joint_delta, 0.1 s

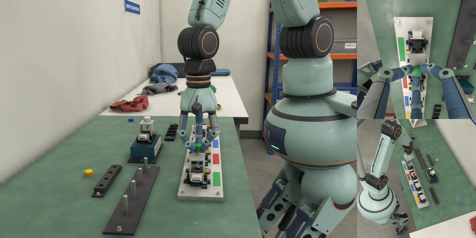R joints -25 25 123 -7 25 76, 346 174 90, 0 0 -100, 71 -70 0, 16, tips 0 -16 146, 15 8 146, -14 8 146. Torso joints 278. Base. Camera 502 892 364, -14 -95 -27, -99 15 -2

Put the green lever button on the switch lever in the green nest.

R499509493499498502485t500512494i485491491m515492491 B500500500
